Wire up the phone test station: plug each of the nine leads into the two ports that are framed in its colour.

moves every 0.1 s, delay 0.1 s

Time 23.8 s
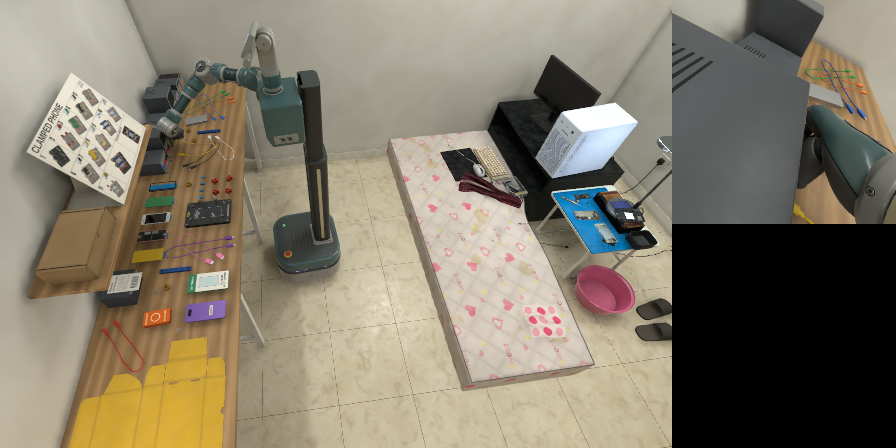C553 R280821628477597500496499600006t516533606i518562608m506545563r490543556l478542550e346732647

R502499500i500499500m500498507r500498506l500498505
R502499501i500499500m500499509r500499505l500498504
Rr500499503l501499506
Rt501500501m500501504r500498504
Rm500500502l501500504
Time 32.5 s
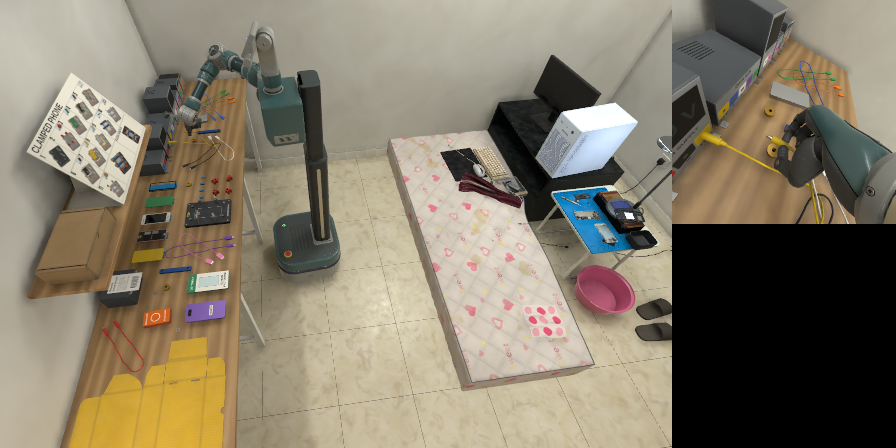C553 R300815639478598499490499599000t518537606i519555608m507546561r490544554l478542550e358727668

R481513508500498501500t504526481i506476479r500500501
R491507504m500500501
R497502501t504525482i506476480
Rt503521486i505479484m500500499r500500499
Rt502517489i504482487r500501498l500500499
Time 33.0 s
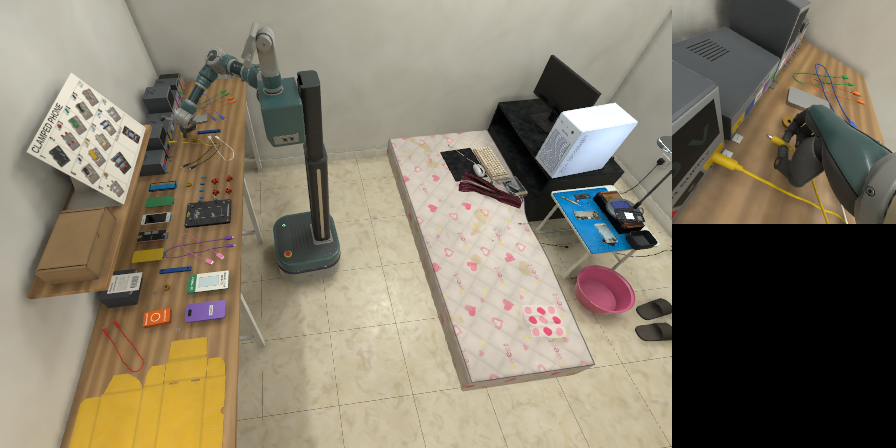C553 R293821643478598498487499599000t519537606i519555608m507546562r490543556l478542550e357729666

R501499499t501513492i503486490
Rt501512494i503487492
Rm500500501r500500501l500500501
hold
hold
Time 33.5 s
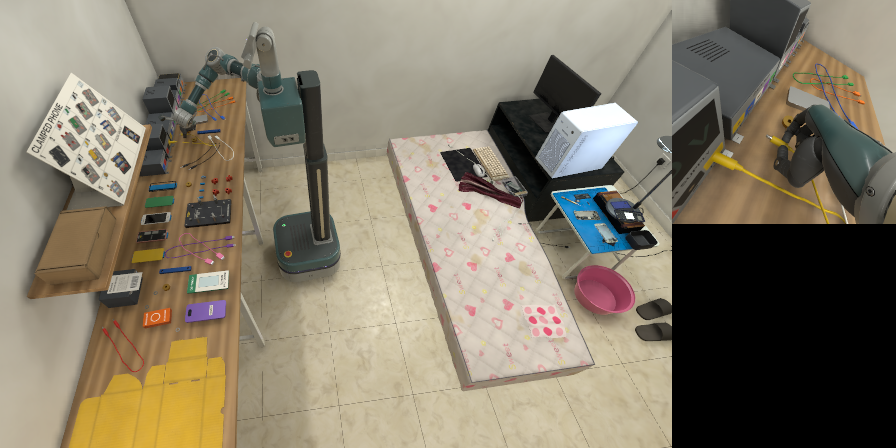C553 R293821643478597498487499599000t519536606i519555608m507545562r490544555l477542550e357729666

R495499498500499500500
R488500497500498500500
R481500496500497500500
R479500496500497501500
R482499497
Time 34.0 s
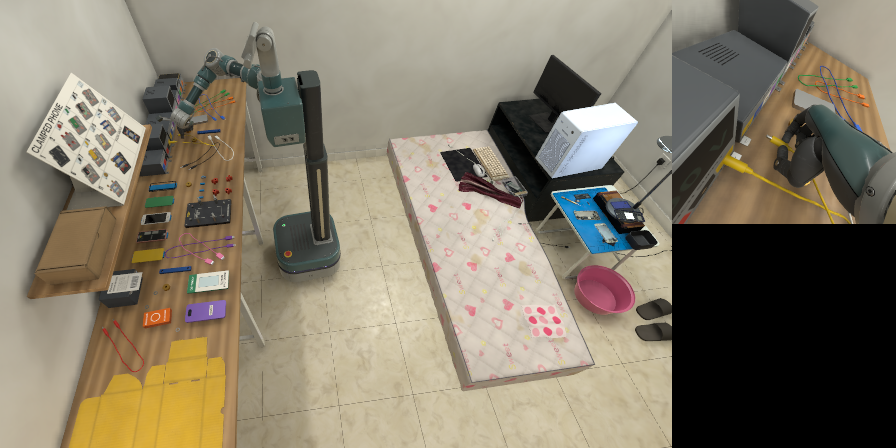C553 R286821642478598497484499599000t519536606i519555608m507546562r490544555l477542550e354730662

R487499498
R491499498500501500500
R494499497500502500500
R496499497500503500500
R496498498t501514492i503486490r500499500l501499500
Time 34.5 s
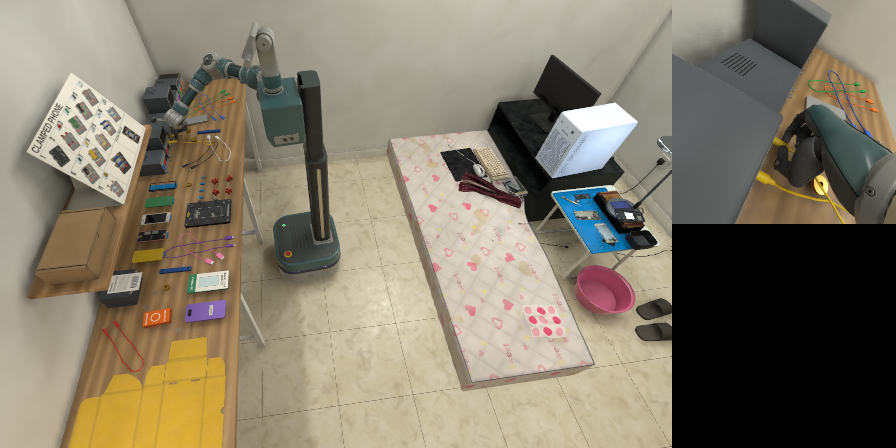C553 R281821641478598498485499599000t518536606i519555608m507546562r490544555l477542550e352731659

Rt502517490i504483488
R497498498500501501500t503519488i505481485
R498499498t504522486i505479483
Rt504524483i506477480
Rt505526481i507475478
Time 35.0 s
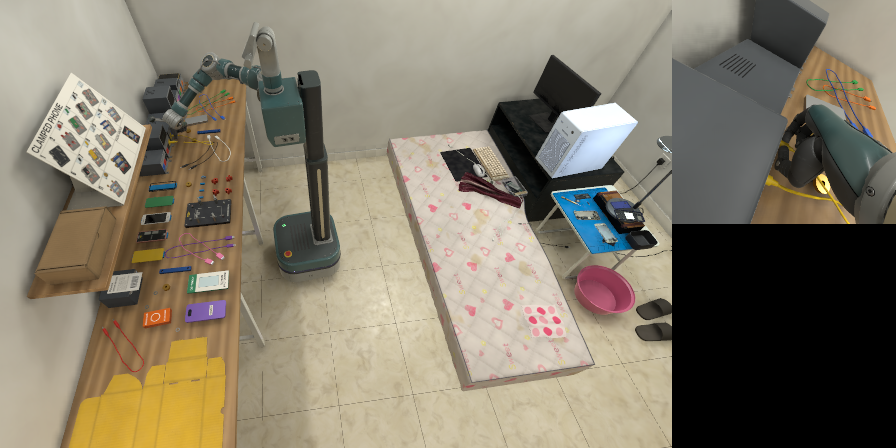C553 R281821641478597498487499599000t517537606i519555608m507546562r490543556l478542550e351732658

hold
hold
hold
R496497498500502500500
R493497497500504500500
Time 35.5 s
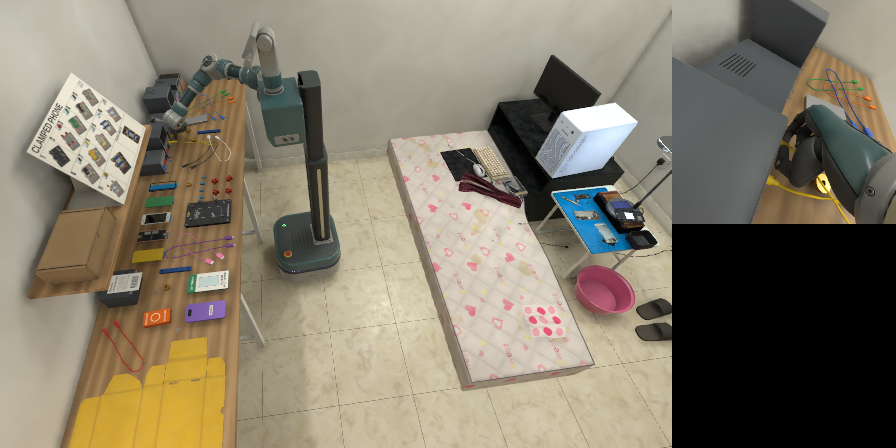C553 R280821641478597499488499599000t517537606i519556608m507546562r490543556l478542550e351732658

R491497496500506500500
R491497496500505501500
R492497496500503501500
hold
hold
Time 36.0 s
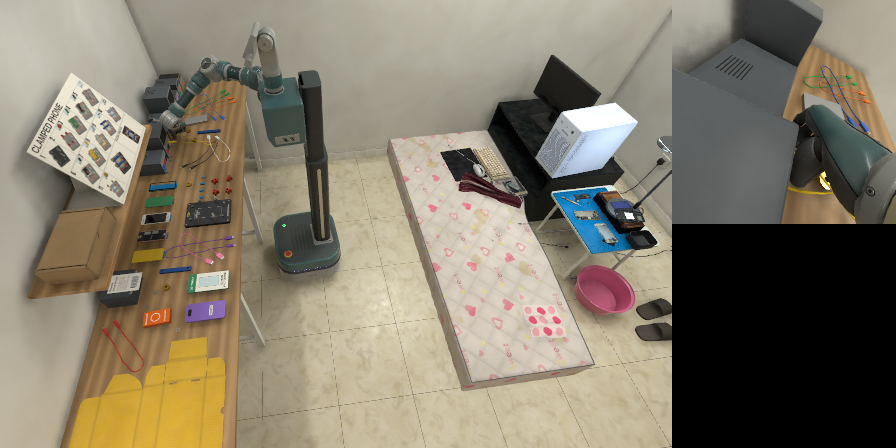C553 R279821641478598501495498600000t515538606i519556608m507546562r490543556l478542550e349733655

hold
R491497496500501500500
R490497496500502500500
R490497495
hold
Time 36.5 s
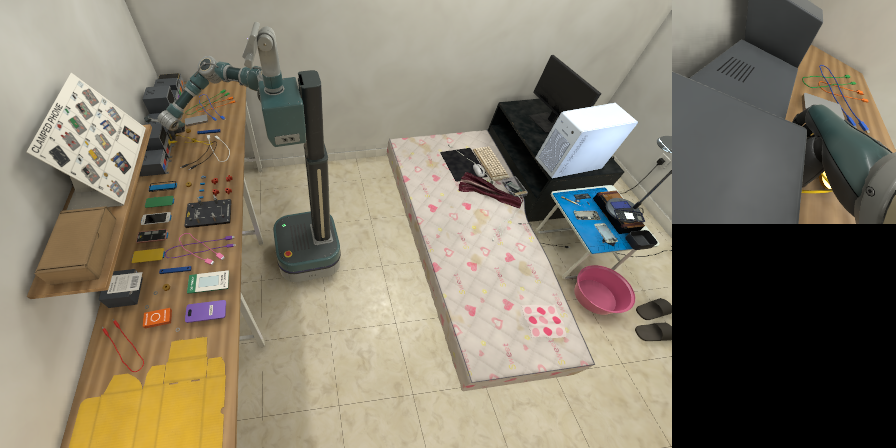C553 R278821641478598501498498600000t515538605i518556608m507546562r490543556l478542550e349733653

hold
R496498497t505520487i505479485
R498498499t502507496i502492496
R500499499t500499500i500500501
R501499499t500499500i500501500
Rt500498500i499501499
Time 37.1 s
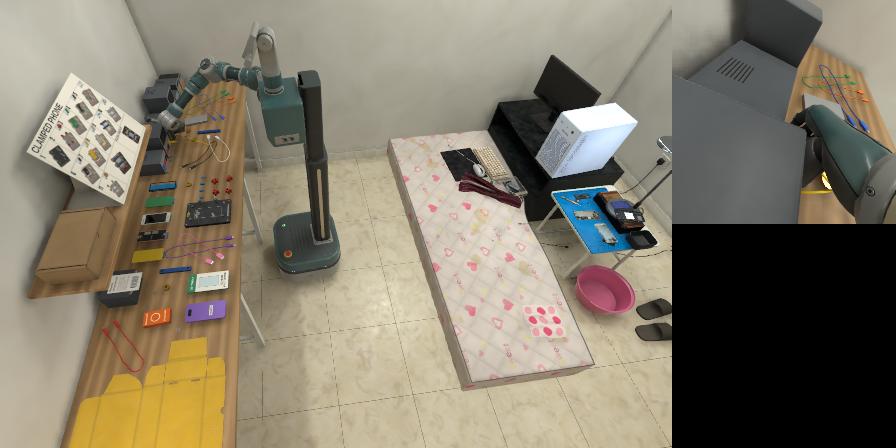C553 R278821641478597501497498600000t514537605i519558609m507546562r490543556l478542550e349733654

Rt501497500i500501499
Rt501495501i500503499
Rt501497500
Rt500499500
Rm500500501r500500501
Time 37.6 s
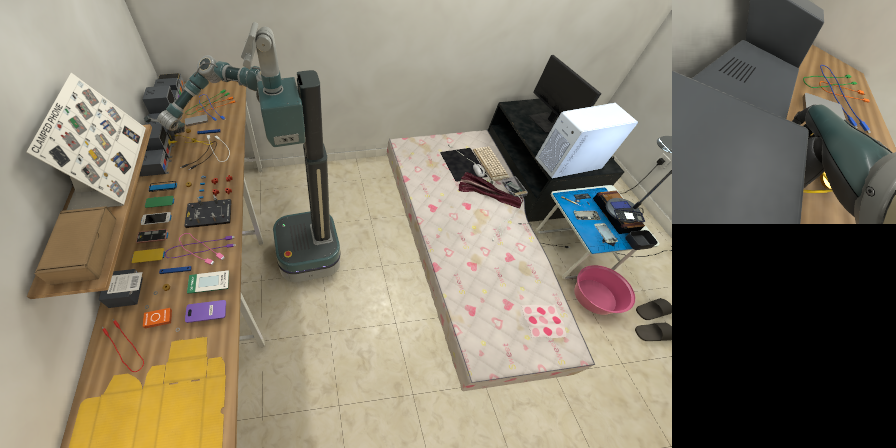C553 R278821640478598501497498600006t515533606i518561608m507546562r490543556l478542550e349733654

R502499501t501500500m500499505r500499502l500499501
R503499501t502500501m500498507r500498506l501498505
Rm500498507r500499504l500499504
Rm500499507r500497505l501499506
Rt501500500r500498504
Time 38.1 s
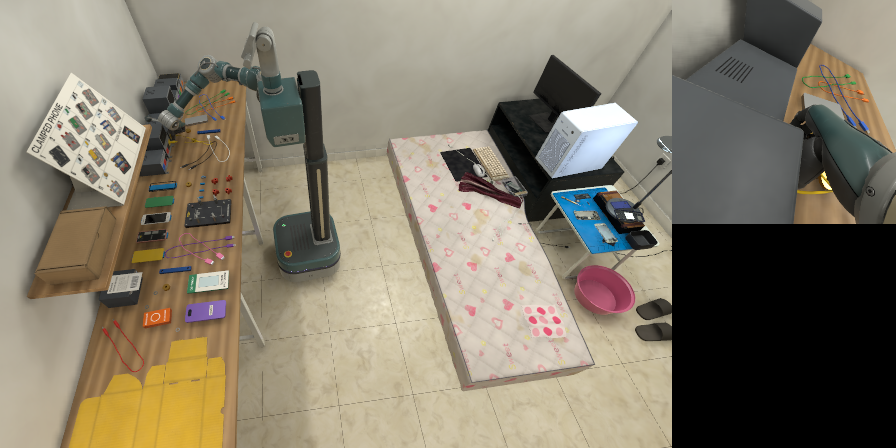C553 R279821641478598501497498600005t517533606i518561608m507543571r490541561l478540555e349733655

Rl501499504
R501497500t500497500i499503500m500500502r500500502l500500502
R502494500t500497500
R506489500r500501501l500500501
R511482499r500501501
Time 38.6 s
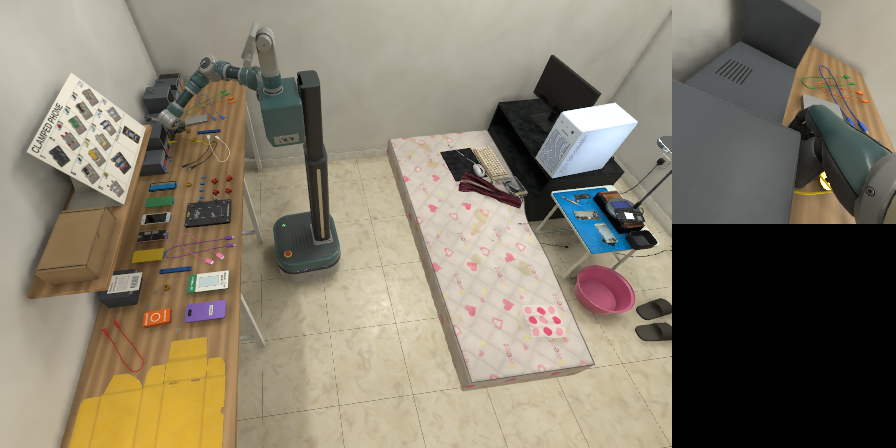C553 R279819641478598501497498600009t517530606i518564608m507543574r490539565l478539559e350731656

R517477496500499501500i500499500r500501501
R524476488500496501500
R528480476500492500500
R530486462500488500500
R529493450500485500500
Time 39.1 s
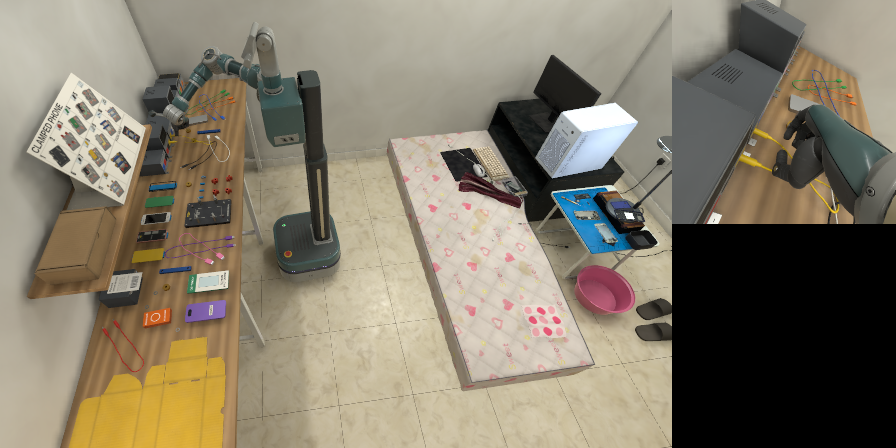C553 R290809632477597498487499599009t517530606i518564608m507543574r490540566l479539560e354725662

R528498443500483500500
R527503440500481499500e487498478
R527509441500481499500
R524514446500483500500
R522519454500486500500
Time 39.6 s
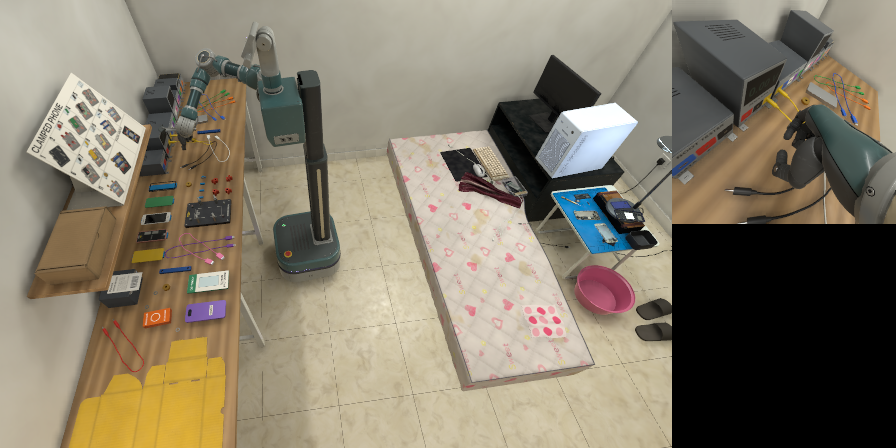C553 R303812603479597492457498590009t517530606i518564608m507543574r490540566l479539560e347726651

R516518464500489500500
R511515476500493500500
R507509486500496500500
R504504494
hold
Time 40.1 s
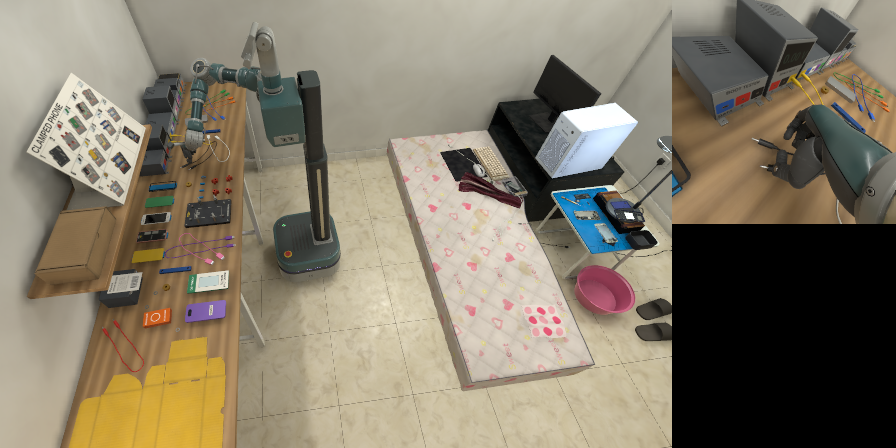C553 R308818591480597489447498584009t517530606i518564608m507543574r490540566l479539560e344730644

hold
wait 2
R500499499
R499499498
hold
hold
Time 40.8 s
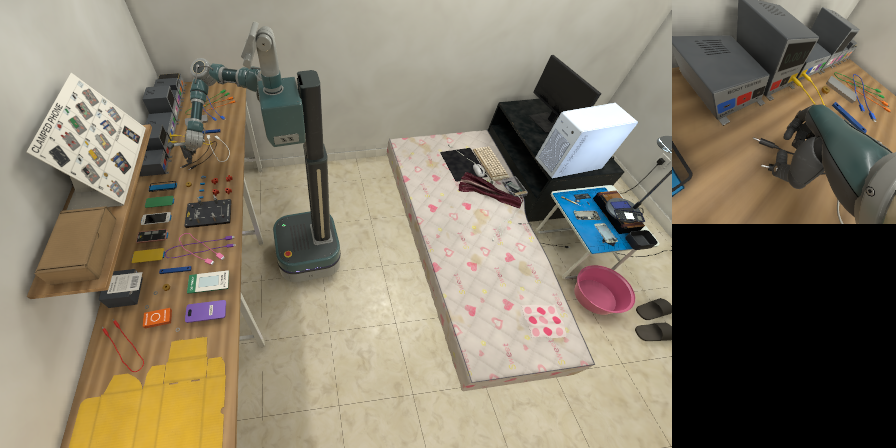C553 R307818591480597489447498585009t517530606i518564608m507543574r490540566l479539560e344730643

hold
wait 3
R501498502500496500500
R501495505500491500500
R500491511500484500500
R499489515500477501500
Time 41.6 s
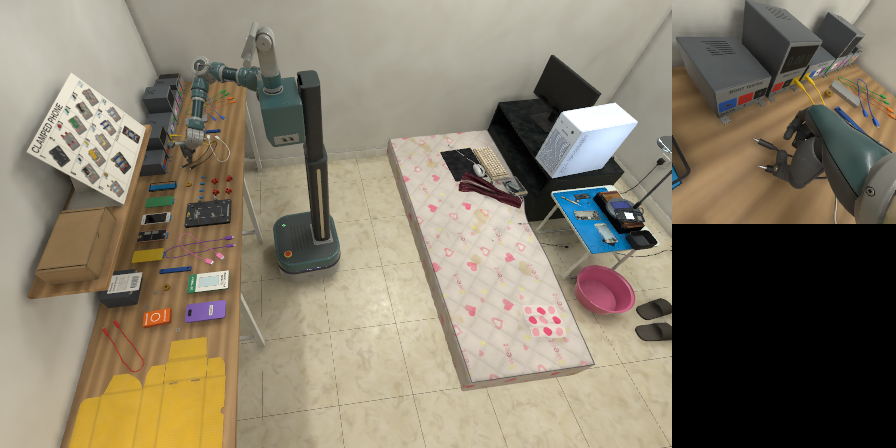C553 R307817593482597487437499578009t517530606i518564608m507543574r490540566l479539560e346728648

R498489520500470501500
R498490523500466500500e532494552
R497493525500464500500e541506558
R496497527500464500500
R496501527500464501500
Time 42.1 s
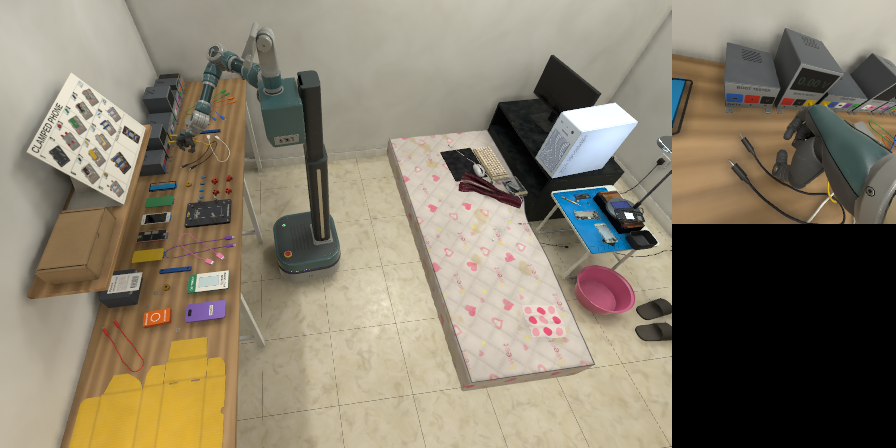C553 R306814606495598479403500524009t517530606i518564608m507543574r490540566l479539560e363726673

R496505525500465501500
R497509522500469501500
R497510518500474501500
R498508513500481501500
R499506509500488500500
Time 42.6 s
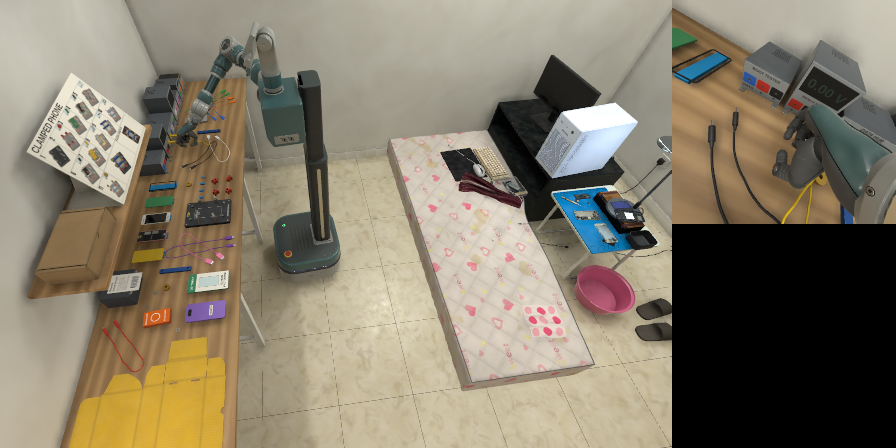C553 R305818616504598479402500480009t517530606i518564608m507543574r490540566l479539560e372723681

hold
hold
hold
R501500499500500501500
hold
hold
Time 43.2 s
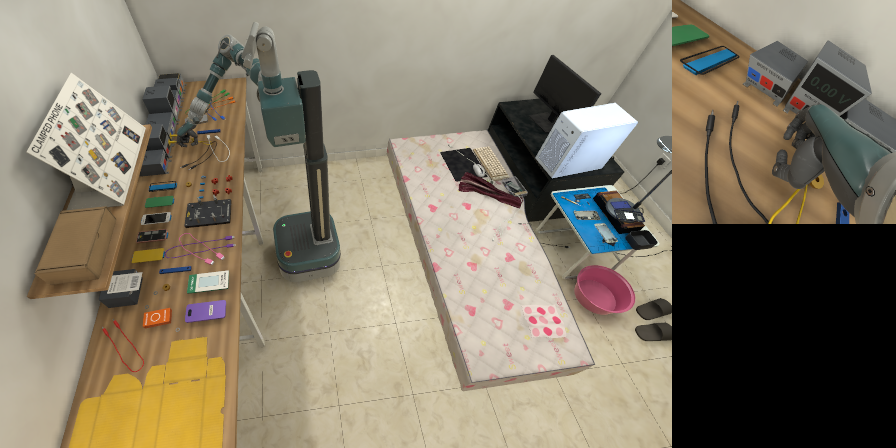C553 R305819617505598479403499476009t517530606i518564608m507543574r490540566l479539560e371722681

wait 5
R502499499
hold
hold
hold
R502498496500503499500
R502495493500508499500
R503492489500515499500
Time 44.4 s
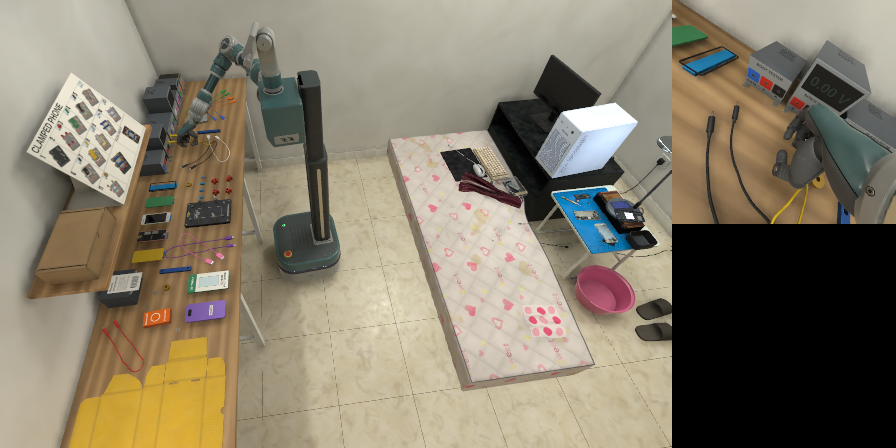C553 R305818615504598479401500483009t517530606i518564608m507543574r490540566l479539560e372723681

R504490485500522500500
R505489480500528500500
R506491475500531500500
R506494473501533499500e475518476
R506498472501534499500
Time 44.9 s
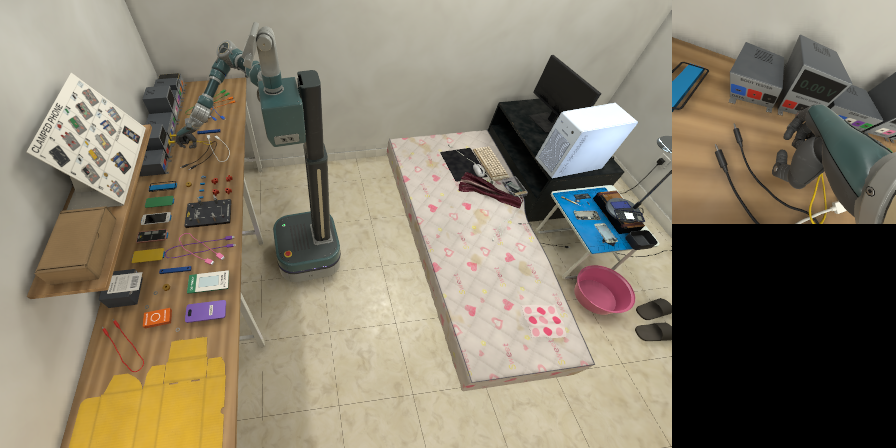C553 R306813604493598480406500534009t517530606i518564608m507543574r490540566l479539560e365729675

R507503472500534500500e466515460
R506506473500533501500e465510453
R505509476501529500500
R504510480501525500500
R504509486500517500500
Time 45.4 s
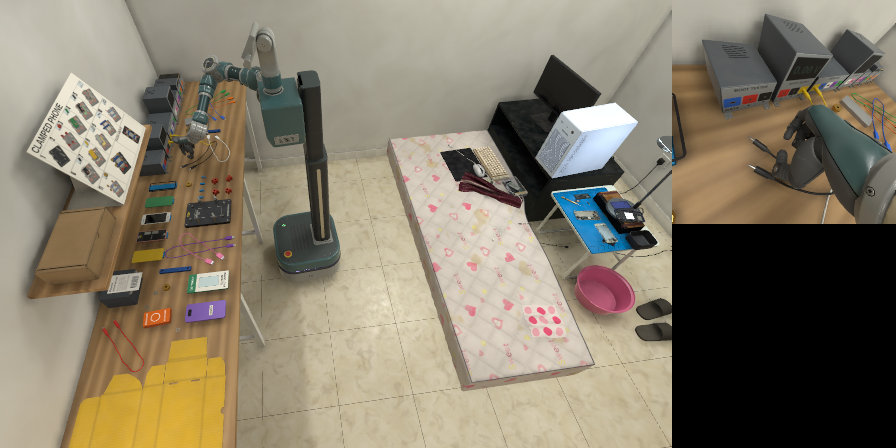C553 R308817593483598486432499573009t517530606i518564608m507543574r490540566l479539560e350736654

R503506491500511500500
R502503496
hold
R501500499
R501500499500500500500
hold
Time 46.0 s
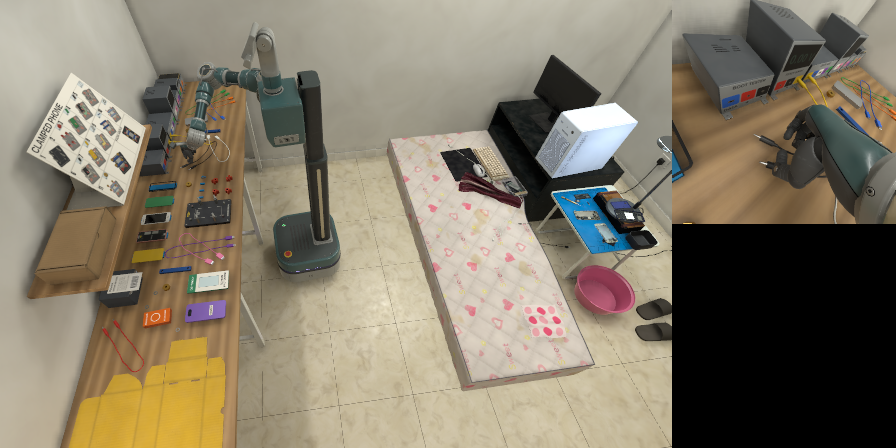C553 R308819591482598488440499580009t517530606i518564608m507543574r490540566l479539560e348739650

hold
R501499499
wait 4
R500499500
hold
hold
hold
R501498502500496500500
R501495505500492500500
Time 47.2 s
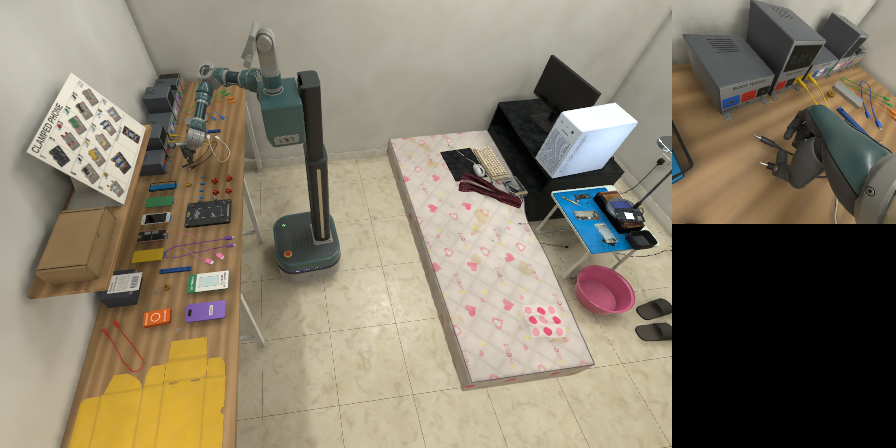C553 R308818591482598487439499580009t517530606i518564608m507543574r490540566l479539560e348739651

R500492510500485500500
R498489515501479500500
R497489520501473500500
R496490524500469500500
R496494527500467500500
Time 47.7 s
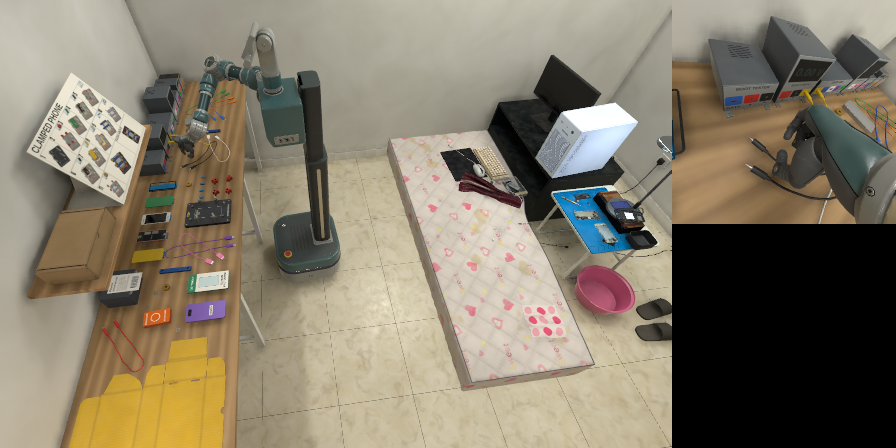C553 R307814598488598483416499554009t517530606i518564608m507543574r490540566l479539560e357732667

R496497527500466501500
R496501526499466501500
R496506525499468500500
R496509523500472500500e521499517
R496510518500476500500e514502511
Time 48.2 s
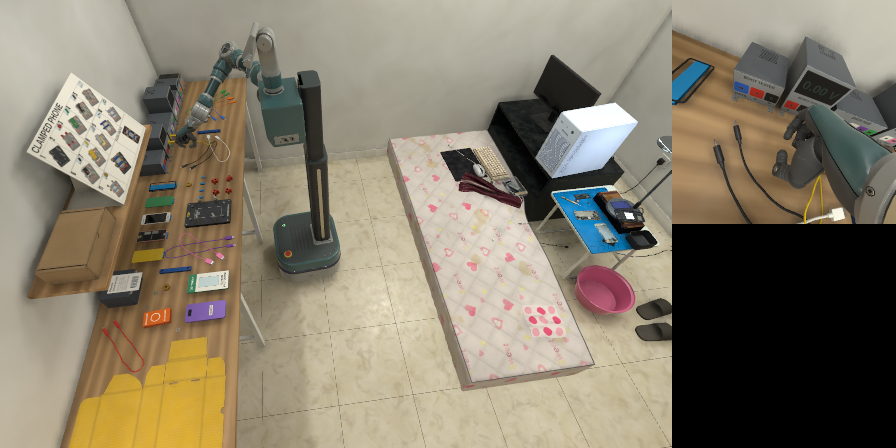C553 R305816612501598479400501499009t517530606i518564608m507543574r490540566l479539560e373729682

R498509513500483500500e508502506
R499506508500489501500
R500503504
hold
R501500499500500500500
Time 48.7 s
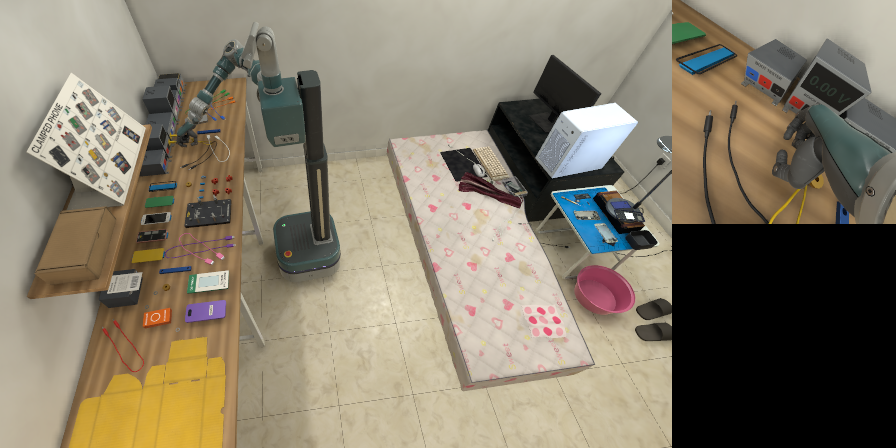C553 R304819617506598480403501477009t517530606i518564608m507543574r490540566l479539560e375729683

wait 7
R502499499
hold
hold
hold
R502498497500504500500
R503495494500508500500
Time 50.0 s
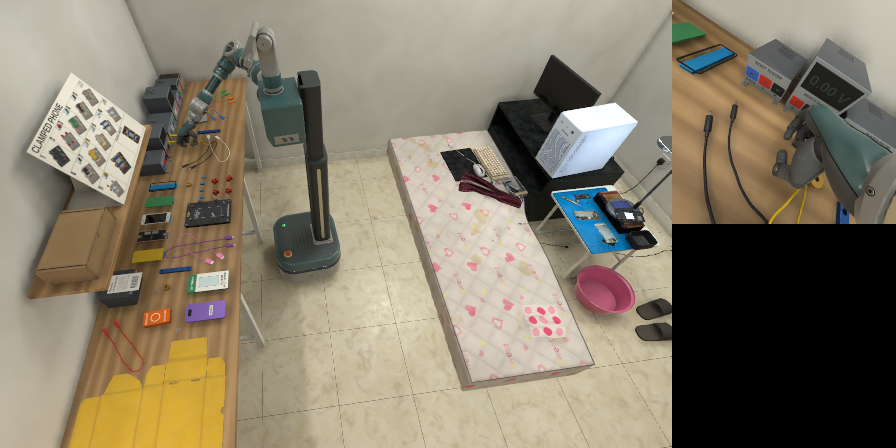C553 R305819617505598480402501479009t517530606i518564608m507543574r490540566l479539560e375729683

R505492489500515500500
R505489484500521500500
R505489479500527500500
R505490475500531500500
R506494472500533500500e469507472
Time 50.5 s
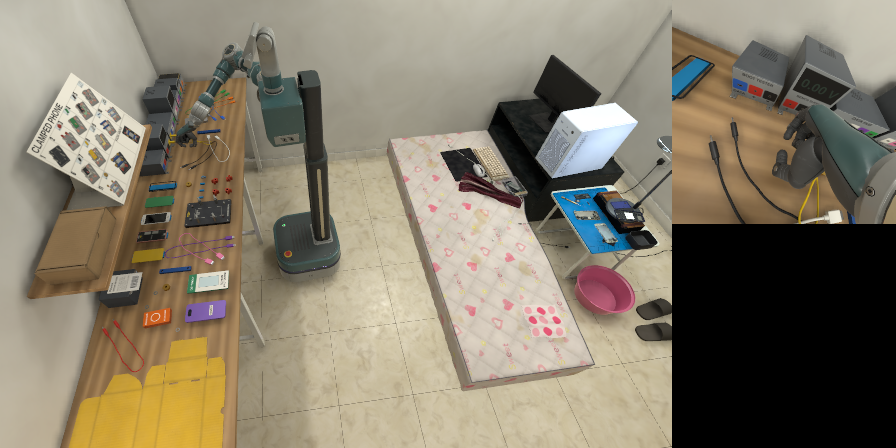C553 R306814609496598479402500518009t517530606i518564608m507543574r490540566l479539560e370733680

R506498471501533500500
R506502471501533500500
R507507472500533500500
R506509476500529500500
R505510481501524500500
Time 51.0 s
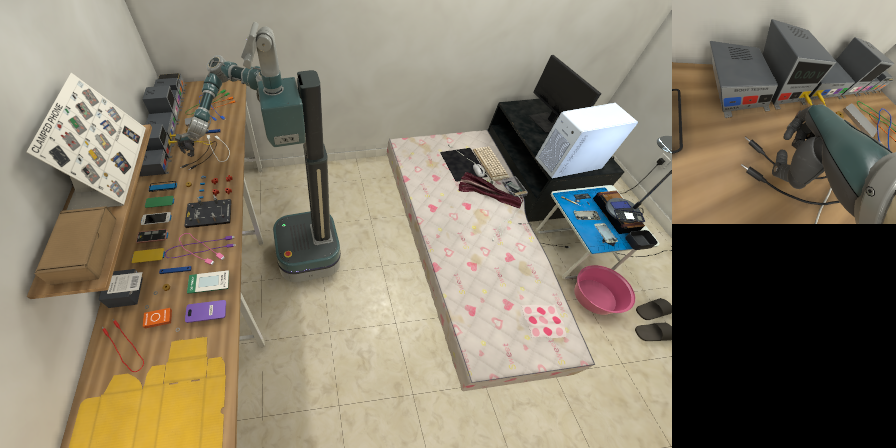C553 R308816594484598485429499571009t517530606i518564608m507543574r490540566l479539560e354740660

R503509486501517500500
R503507490500511500500
R502503495
R502501498500502500500
hold
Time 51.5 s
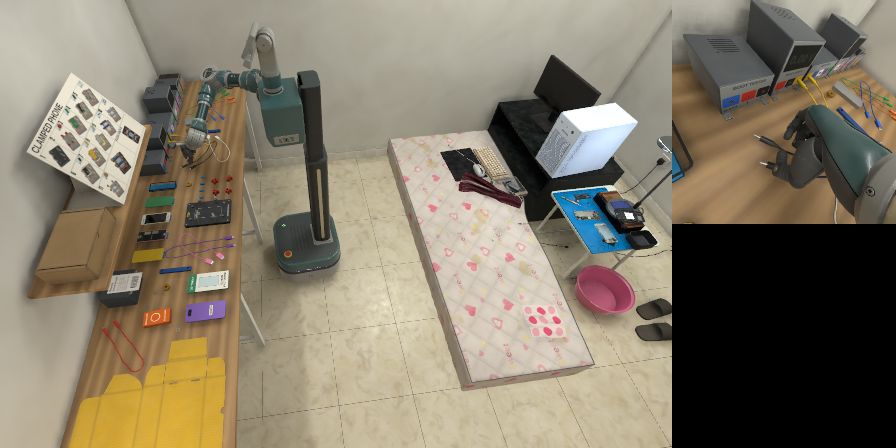C553 R308818591482598488440499580009t517530606i518564608m507543574r490540566l479539560e350744652

hold
hold
hold
R500499500
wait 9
R497505499
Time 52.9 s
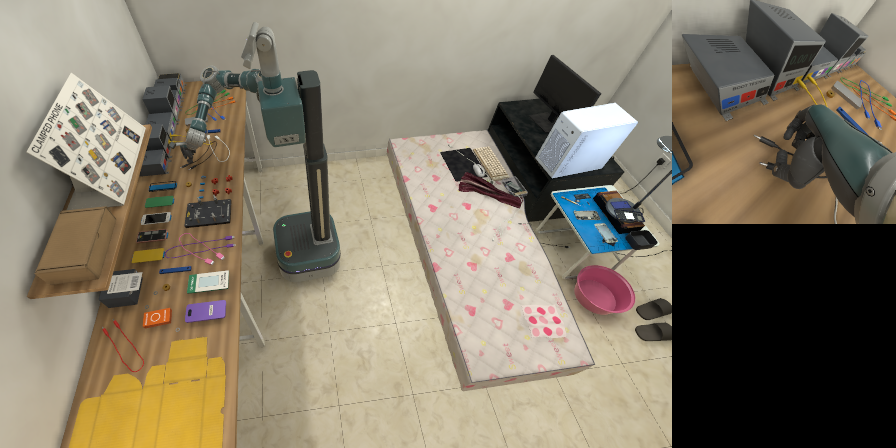C553 R308818591482598488440499580009t517530606i518564608m507543574r490540566l479539560e350744651

R493510499
R490516498
R491519498
R495518498
R498514499
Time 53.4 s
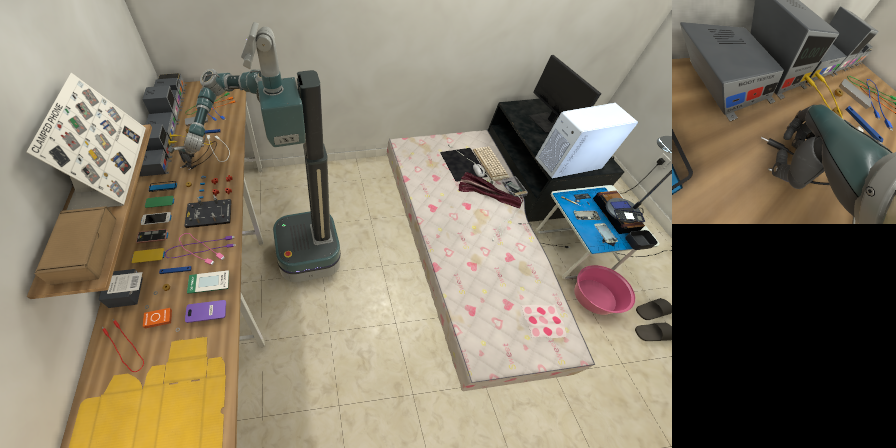C553 R303827591482598488440499580009t517530606i518564608m507543574r490540566l479539560e349748648

R500509499
R501506500
Rt500501500
hold
Rt500503500i500497500
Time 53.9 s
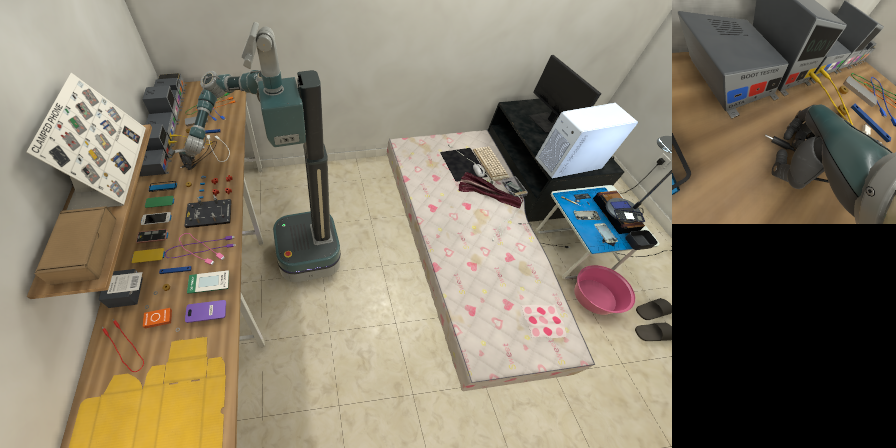C553 R303828591481598488440499580008t518530606i518563608m507543574r490540566l479539560e349749648

Rt500505500i501495500
hold
R502503499i500495500
Ri500496501
Rt499502501i500498501
